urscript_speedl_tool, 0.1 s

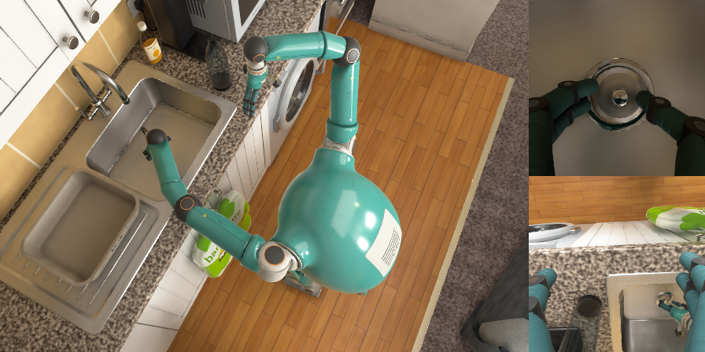R -66 1202 785, -2 100 1, -45 0 -89, 125, tips 0 -72 146, 12 70 147, -12 70 147. L -495 1541 758, -26 92 28, 73 0 68, 41, tips 0 28 145, 12 -26 146, -12 -35 146. Camera 2315, -4 93 38, 100 4 0

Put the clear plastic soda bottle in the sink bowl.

speedl(in_tool([-0.057, -0.061, -0.005, -0.06, -0.49, -0.14]), a=5) # right
rq_move(14) # right
set_thumb([0.000, 0.022, 0.002]) # right
set_index([0.000, -0.024, 0.003]) # right
set_middle([0.000, -0.024, 0.003]) # right
speedl(in_tool([0.039, -0.005, -0.182, 0.00, 0.00, 0.00]), a=5) # left
rq_move(167) # left
set_thumb([0.000, 0.000, 0.000]) # left
set_index([0.000, 0.000, 0.000]) # left
set_middle([0.000, 0.037, 0.010]) # left
